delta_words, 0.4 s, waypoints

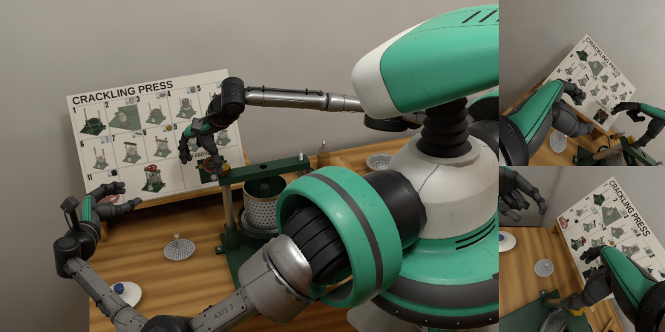R -166 717 1093, 0 100 0, -81 0 59, 90, tips 19 -9 123, 24 96 125, 6 96 126, -10 40 66, -21 39 60. L -329 726 996, 73 14 67, 67 0 -74, 53, tips 14 -13 125, 23 -80 126, 6 -81 126, -10 -40 66, -21 -39 60. Base. Camera 977, -4 56 83, 100 7 0

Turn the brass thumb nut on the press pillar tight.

R right 7 away 24 tipaway 0 close 11t495512502i500500500m500500500r500500499l500500500 L left 1 down 1 away 1 open 1t500500500i500500500m500500500r500500500l500500500 B500500500
